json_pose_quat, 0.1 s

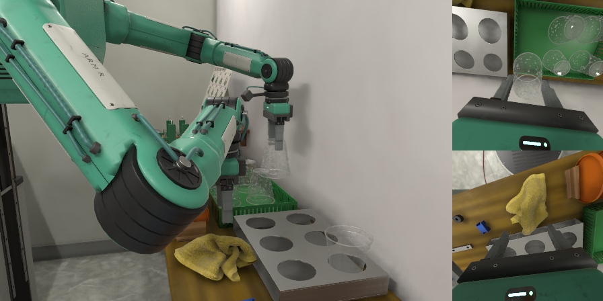R 424 -81 143, 2 1 -100, -3 100 1, 81. L 601 192 224, 1 0 -100, -5 100 0, 58. Base. Camera 347 -817 452, 11 97 -23, 99 -11 0
{"right": {"position": [0.424, -0.081, 0.143], "rotation": [0.008, -0.013, 1.000, 0.004], "gripper": 0.081}, "left": {"position": [0.601, 0.192, 0.224], "rotation": [0.007, -0.024, 1.000, -0.002], "gripper": 0.058}, "base": [0.000, 0.000, 0.000]}

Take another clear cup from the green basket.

{"right": {"position": [0.417, -0.078, 0.142], "rotation": [0.004, -0.019, 1.000, 0.004], "gripper": 0.080}, "left": {"position": [0.603, 0.193, 0.231], "rotation": [0.003, -0.024, 1.000, -0.001], "gripper": 0.056}}
